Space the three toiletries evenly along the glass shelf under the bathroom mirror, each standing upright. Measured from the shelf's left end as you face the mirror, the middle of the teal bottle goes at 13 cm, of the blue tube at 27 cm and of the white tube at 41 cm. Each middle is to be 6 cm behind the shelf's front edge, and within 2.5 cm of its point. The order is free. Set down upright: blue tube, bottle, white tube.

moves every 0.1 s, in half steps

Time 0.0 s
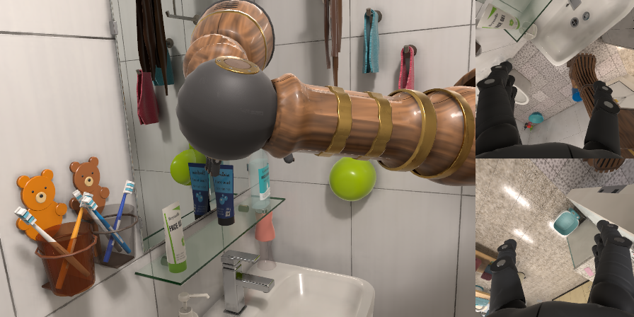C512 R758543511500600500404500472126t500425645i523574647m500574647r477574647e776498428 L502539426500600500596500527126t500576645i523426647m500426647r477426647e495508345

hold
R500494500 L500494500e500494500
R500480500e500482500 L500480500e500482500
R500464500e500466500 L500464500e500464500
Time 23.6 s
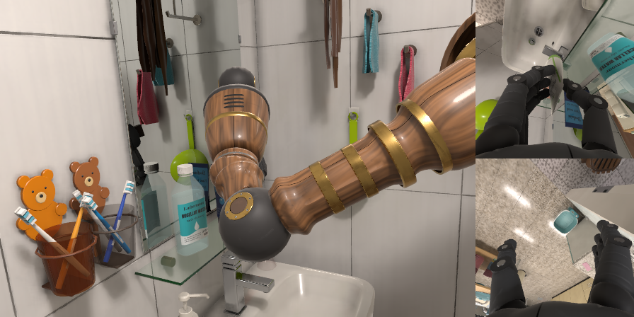C512 R758526511500600500404500472126t500425645i523574647m500574647r477574647e776481428 L500562463501597524400498509015t500518644i523492646m500486646r477487646e501550374

L552496580522494496500
L548498582522494498500
L542496585520494499500
L534496587516492499500
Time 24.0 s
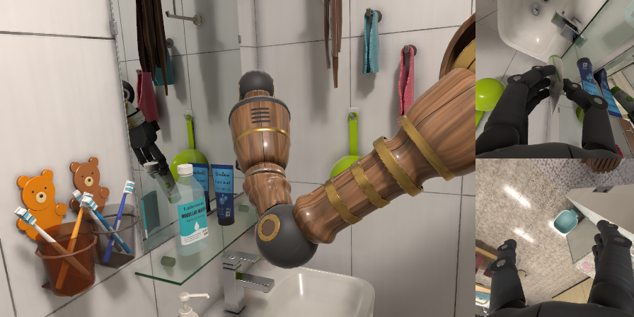C512 R758526511500600500404500472126t500425645i523574647m500574647r477574647e776481428 L509562480501593538400499505015t500518644i523492646m500486646r477487646e514563392

L525498592510488499500
L517500596504486500500
L505500597498484502500
L495502596492482501500
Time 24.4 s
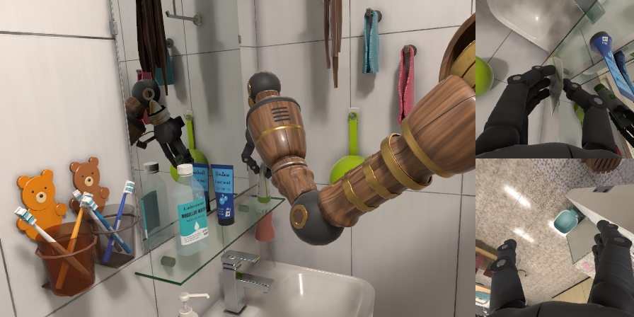C512 R758526511500600500404500472126t500425645i523574647m500574647r477574647e776481428 L513562501498592540400500495015t500518644i523492646m500486646r477487646e530566416

L487502589486480501500
L480502581482476501500
L476502558478474500500
L473504536476474498500
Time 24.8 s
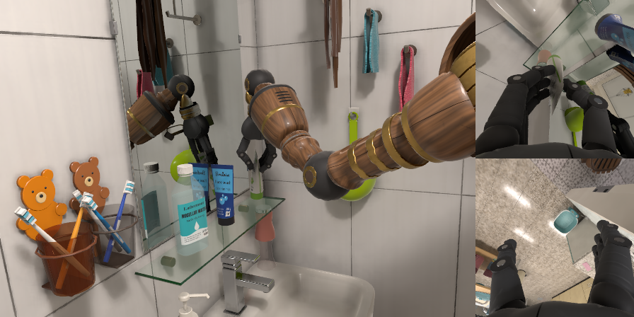C512 R758526511500600500404500472126t500425645i523574647m500574647r477574647e776481428 L508563519493597523403499476015t500518644i523492646m500486646r477487646e540552436

L473508516476474496500
L472512500476476494500
R500498498 L476518494480482495500
R500498498 L486522497488488497500
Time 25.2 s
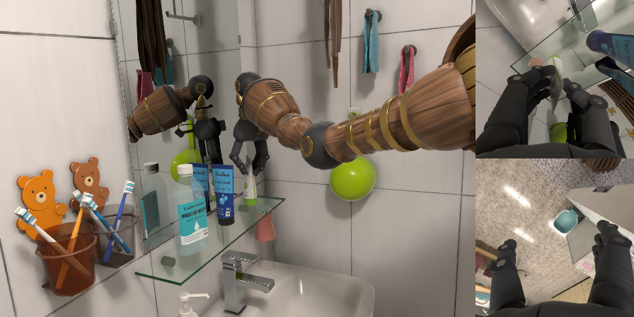C512 R758526511500600500404500472126t500425645i523574647m500574647r477574647e776481428 L504566520494600507408498462015t500518644i523492646m500486646r477487646e540538443

L494522500494494500500
L498518500498498500500
L500510500
L498506498
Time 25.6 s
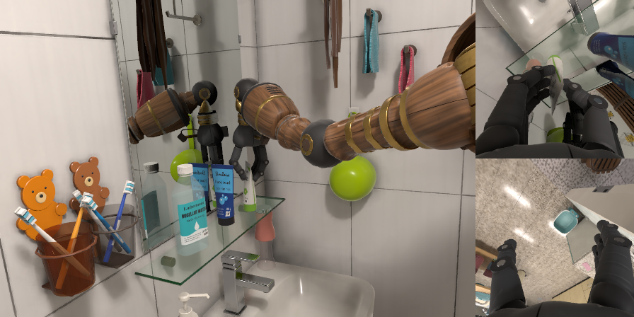C512 R758526511500600500404500473126t500425645i523574647m500574647r477574647e776481428 L503570520495600504409497459015t500518644i523492646m500486646r477487646e541537443

hold
L500500496
L502500494
R500500500 L500500496
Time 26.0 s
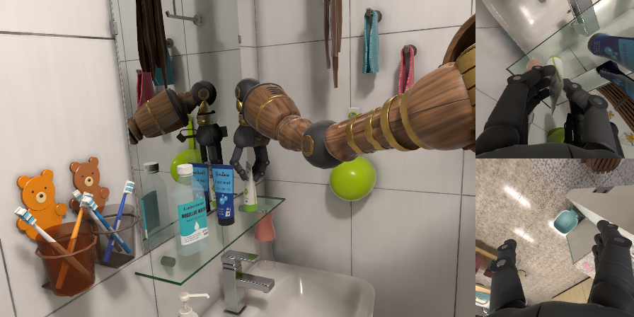C512 R758526510500600500404500473126t500425645i523574647m500574647r477574647e776481428 L504570520495600504409497460015t500518644i523492646m500486646r477487646e541538443

R498500504 L496500500
hold
L496500500
L498500498t500491497i500506498r500505499
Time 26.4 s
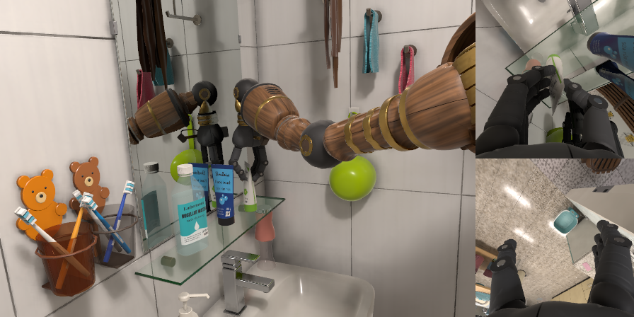C512 R758526511500600500404500472126t500425645i523574647m500574647r477574647e776480428 L503571520495600504409497459015t500518644i523492646m500486646r477487646e540537443

Lt500497499i500502499m500502499r500502499
Lt500501500i500499500m500499500r500499500
Lt500502500i500498500m500498500r500498500
L502502502t500503500i500497500m500497500r500497500
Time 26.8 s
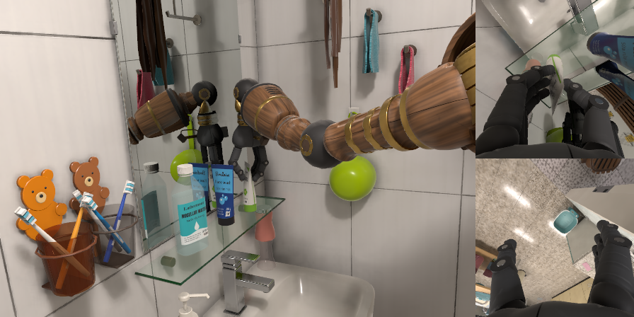C512 R758526512500600500404500472126t500425645i523574647m500574647r477574647e776480428 L503571520495600504409497459018t500520644i523491646m500484646r477485646e540537443

L502500500t500504500i500496500m500496500r500496500
Lt500512500i500481500m500489500r500488500
R502498498 L500498498t500510500m500489500r500488500
L502500500t500507500
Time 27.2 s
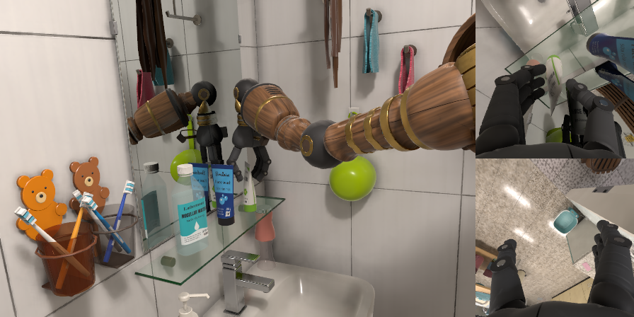C512 R758526511500600500404500472126t500425645i523574647m500574647r477574647e776481428 L503571520495600504409497459037t500529645i523475646m500474646r477474647e540538443

L502500502m500495500r500495500
R500500500 L500498502
L500488500
L500474496
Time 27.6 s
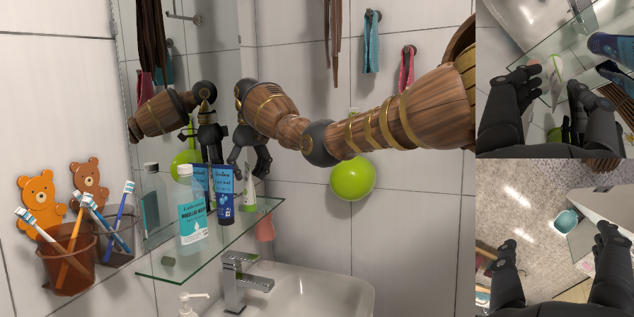C512 R758526511500600500404500473126t500425645i523574647m500574647r477574647e776481428 L503570520495600504409497460042t500531645i523471646m500471646r477471647e541537443

L498454496504496502500
L496438500508494503500
L496442504514492505500
L493458508519486509500
